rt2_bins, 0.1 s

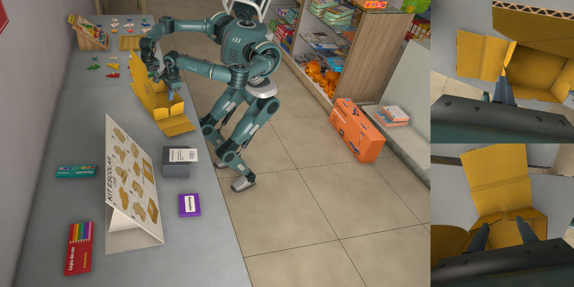R 532 -122 84, 1 0 -100, -100 -5 -1, 58. L 514 143 134, 1 -10 -99, 5 -99 10, 0. Base. Camera 987 1356 972, -40 -65 -65, -88 47 7

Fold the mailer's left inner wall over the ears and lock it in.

0 128 128 128 128 128 128 117 128 140 125 130 128 128 254 128 128 128
